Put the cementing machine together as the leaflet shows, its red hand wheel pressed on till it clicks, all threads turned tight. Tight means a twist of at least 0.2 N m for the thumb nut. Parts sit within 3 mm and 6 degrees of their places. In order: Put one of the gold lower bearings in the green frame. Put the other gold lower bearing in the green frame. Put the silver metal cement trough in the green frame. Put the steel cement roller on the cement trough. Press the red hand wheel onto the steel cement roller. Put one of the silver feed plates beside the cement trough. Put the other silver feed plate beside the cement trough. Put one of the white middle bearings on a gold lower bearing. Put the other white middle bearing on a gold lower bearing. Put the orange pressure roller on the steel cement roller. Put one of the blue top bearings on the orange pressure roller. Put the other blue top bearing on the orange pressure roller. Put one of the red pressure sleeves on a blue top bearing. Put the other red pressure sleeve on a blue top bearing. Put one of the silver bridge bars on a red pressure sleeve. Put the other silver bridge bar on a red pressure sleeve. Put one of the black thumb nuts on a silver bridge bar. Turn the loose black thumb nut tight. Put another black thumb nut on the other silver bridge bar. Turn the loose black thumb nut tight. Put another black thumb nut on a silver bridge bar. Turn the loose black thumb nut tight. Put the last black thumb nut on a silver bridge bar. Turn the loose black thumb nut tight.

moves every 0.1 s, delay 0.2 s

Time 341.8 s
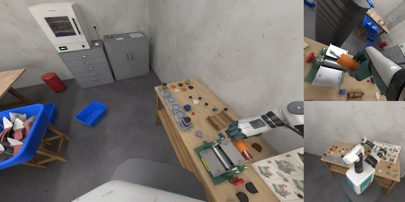C549 R606626298500600500400500492034t515523624i521571625m504571626r488571621l472568610e618589226

R489513478500486500500
R487520472500482500500
R488522475500483500500r499495499l501499499
R491529482500488500500
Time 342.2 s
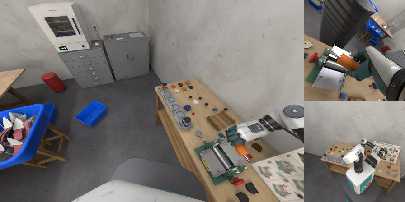C549 R603631291500600500402500478034t515523624i521571625m504571626r488571621l472568610e618588222

R494536489
R496536495
R498531499
R499522500
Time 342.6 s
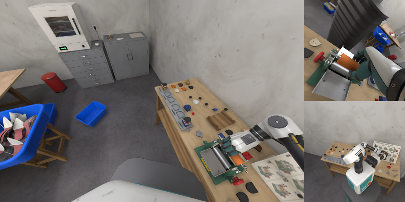C549 R601644286500600500405500468034t514523624i521571625m504571626r487571621l473567609e614595220

R499515500
R499507500
hold
R499499501
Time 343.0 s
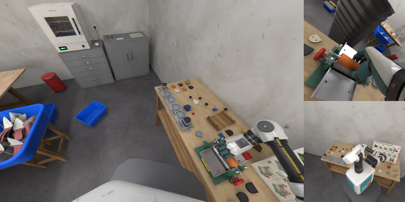C549 R601652286500600500405500468034t514523624i521571625m504571626r487571621l473567609e609602220

hold
R499498500
hold
Rr501495499l499500500
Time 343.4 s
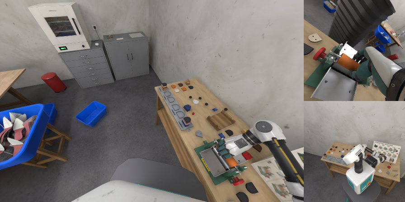C549 R601652286500600500405500468034t514523624i521571625m504571626r487571621l473567609e609603220

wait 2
R499499500
R499501500499499499500
R499503500498499499500
R499504501
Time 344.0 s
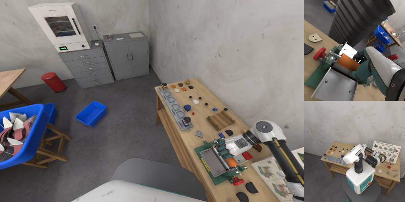C549 R601652286500600500405500468034t514523624i521571625m504571626r487572622l472567609e609603220

R499504500
R499504500
R499504500
R499504500
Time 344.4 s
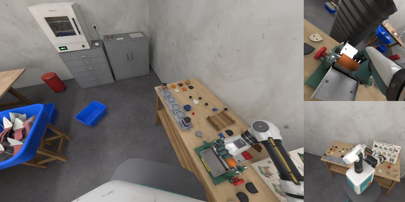C549 R601655286501600498406500467034t514523624i521571625m504571626r487572622l472567609e606606221

R499504500
R499504500
R499503500l500498500
R499498500
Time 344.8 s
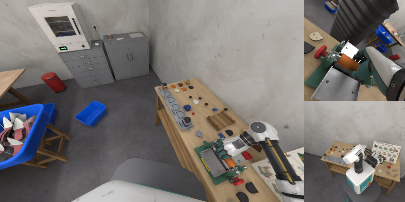C549 R601657286501600498406500467034t514523624i521571625m504571626r487572621l472567609e605607222

hold
hold
R499498500
hold
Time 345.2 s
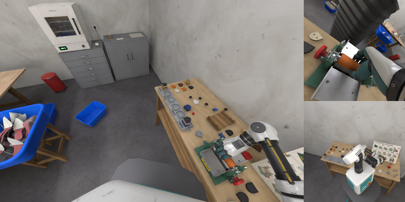C549 R601657286501600498406500467034t514523624i521571625m504571626r487571621l472567609e605607222

hold
R499499500t501522494i500487497m500493498r500497499l500499500
Rt500504500i500498500m500499500r500499500l500499500
Rt500498500i500502500m500502500r500502500l500502500
Rt500497500i500504500m500504500r500504500l500504500
Rt500493500i500508500m500508500r500508500l499508501
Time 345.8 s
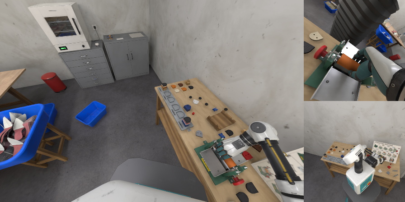C549 R601657286501600498406500467037t515521625i521572626m504572626r487572622l472566609e605607222

Rt500492500i500508500r500507500l500512500
Rt500495500i500503500m500503500r500503500l500510500
Rt500499500
Rt501502500m500499499
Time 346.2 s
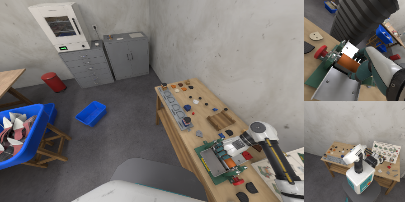C549 R601657286501600498406500467051t514513624i521580626m504579626r487579621l472578609e605607222

Rl500501500
R499495500
R499488500
R499478500
R499468500
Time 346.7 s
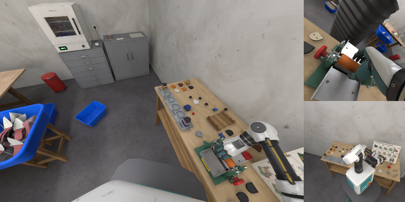C549 R601655286501600498406500467048t515515624i521579626m504578625r487579621l472581609e606606222

R499460500
R499451500
R499453500
R499470500
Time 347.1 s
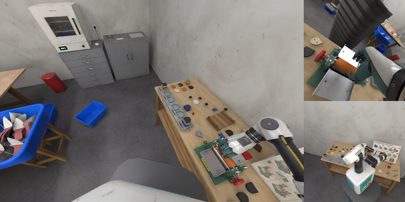C549 R601641286501600498406500467048t515515624i521579626m504578625r487579621l472581609e614595220

R498488501
hold
hold
hold
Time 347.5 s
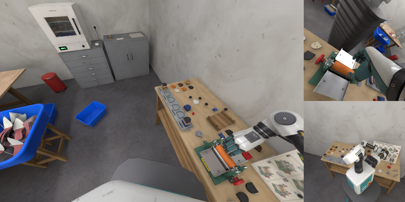C549 R601634286501600498406500467048t515515624i521579626m504578625r487579621l472581609e618588220

Rt500498500i500503500m500497499
Rt500491501i498511501m500484491r501489496l501496500
Rt500481501i496520500m501469473r501473483l504476494
Rt500476499i495520499m502470458r503463459l506462478
Rt500481497i496516497m502482464r502474453l505464458
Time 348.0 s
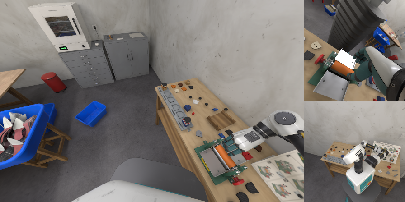C549 R601634286501600498406500467054t515507626i519590627m504561615r488566616l474574609e618588220

Rm501495476r502488467l502481459
Rt500496499l501496475
Rm500500495r500500498l500501490
Rr500501495l501501496
